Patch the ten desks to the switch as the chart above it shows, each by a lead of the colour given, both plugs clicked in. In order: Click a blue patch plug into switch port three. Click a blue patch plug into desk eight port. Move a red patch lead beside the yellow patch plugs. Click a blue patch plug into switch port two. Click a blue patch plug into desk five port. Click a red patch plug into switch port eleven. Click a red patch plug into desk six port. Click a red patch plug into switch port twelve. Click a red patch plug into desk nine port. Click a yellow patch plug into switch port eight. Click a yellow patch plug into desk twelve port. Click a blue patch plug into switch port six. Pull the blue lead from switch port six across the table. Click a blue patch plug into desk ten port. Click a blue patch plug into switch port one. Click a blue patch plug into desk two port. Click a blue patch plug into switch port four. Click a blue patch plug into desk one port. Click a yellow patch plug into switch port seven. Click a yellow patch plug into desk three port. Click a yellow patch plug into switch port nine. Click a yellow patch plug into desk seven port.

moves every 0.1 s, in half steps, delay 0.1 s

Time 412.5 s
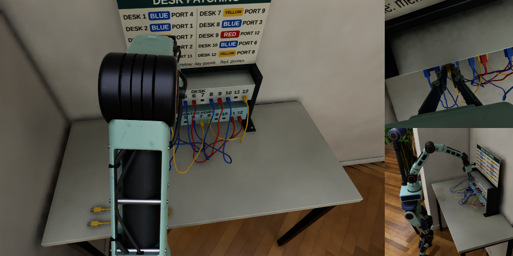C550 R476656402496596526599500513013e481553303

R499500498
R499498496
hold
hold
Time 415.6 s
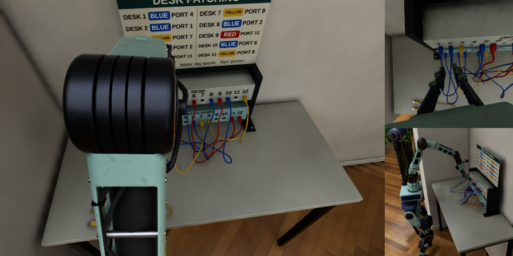C550 R466651383487594530591500541024e482542283

R453534437503466503500
R451536437503464503500
R451536436503464503500
R453536437504466505500
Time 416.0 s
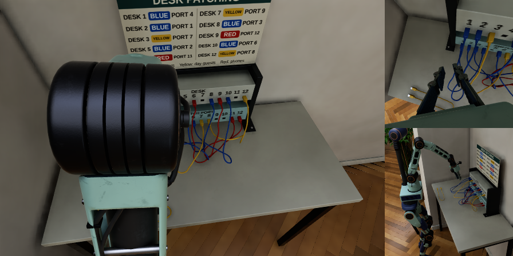C550 R457658370478593529579500561027e483541279

R453536437504466505500
R451536437504464505500
R451536437504464505500
R454536439502464506500
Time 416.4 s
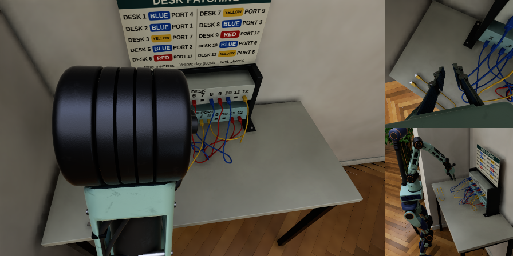C550 R445667354466591524557499582027e486541278

R451536437502464506500
R452536439502466506500
R451536437502464506500
R451536437500464506500
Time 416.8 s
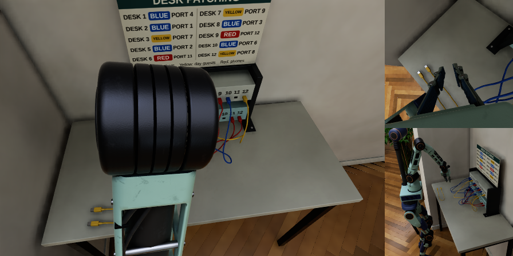C550 R435674342458589517536499593027e490542282

R453538441500464506500
R453542441500464506500
R457544448500468506500
R466548456500472506500
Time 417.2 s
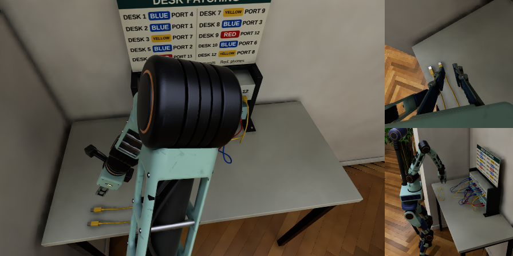C550 R425682329451587505509500600027e496549292

R479546473501482504500
R490540486501492502500
R496522495
hold
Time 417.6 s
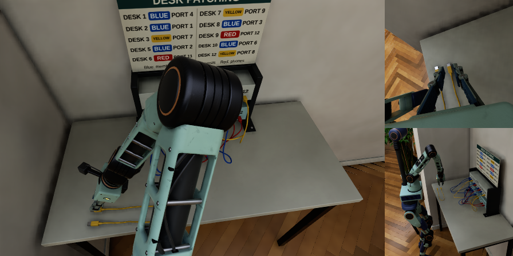C550 R419692322448586498495500600027e500558305

hold
hold
R500522500500498500500
R500544500
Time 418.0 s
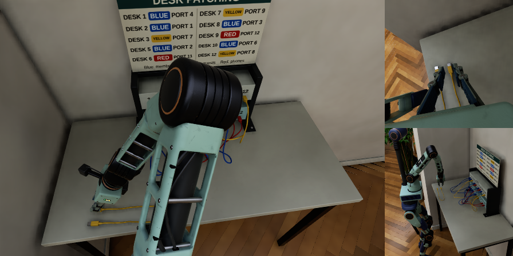C550 R419694322448586498495500600027e500561308

R499550502500498500500
R501542502
R500532500
R500520500
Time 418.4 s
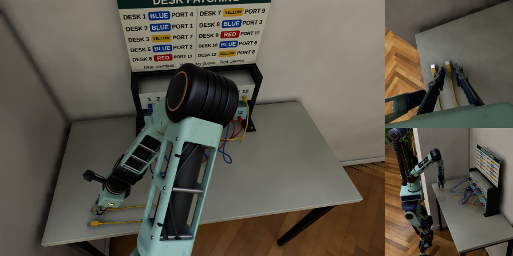C550 R419704322448586497493500600027e501570316

R500510500
R500510500499500498473
hold
hold
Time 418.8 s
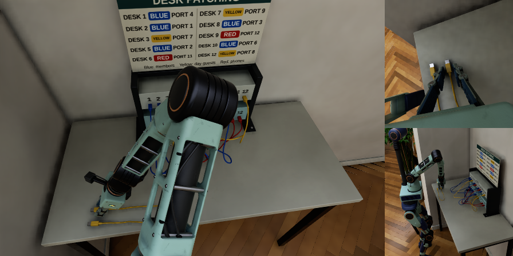C550 R419705322448586496493500600027e501570316

hold
R500508506
hold
hold
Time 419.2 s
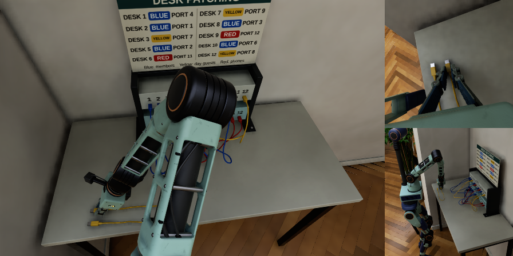C550 R419705321449586496492501600013e501570317

hold
R502478508502504499500
R509448510501508498500
R522420510500512494500
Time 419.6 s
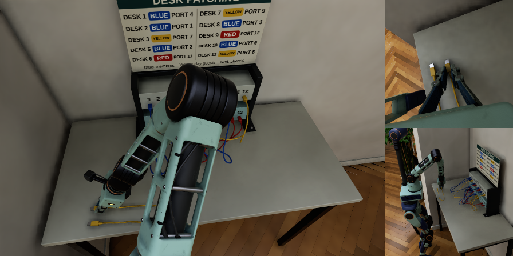C550 R420699323449586498495500600013e500564311

R537410518499518490500
R554414527499522490500
R565422534498524492500e472432387
R574426538499526496500e473448398
